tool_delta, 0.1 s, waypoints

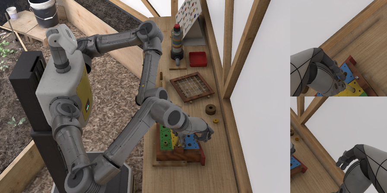R 114 926 731, 0 100 0, 95 0 32, 66, tips 12 10 134, 25 92 135, 7 92 135, -11 43 71. L 75 1108 918, -8 100 1, -99 -8 10, 2, tips 17 -40 134, 26 -57 135, 7 -58 135, -11 -47 60. Base. Camera 1268, -5 69 73, 100 7 0

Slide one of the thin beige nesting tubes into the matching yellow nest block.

R500500500501500500501t500499500i501500500m500500500r500500500 L500499507500500500498t500489497i499505498m499507497r500501500 B500500500
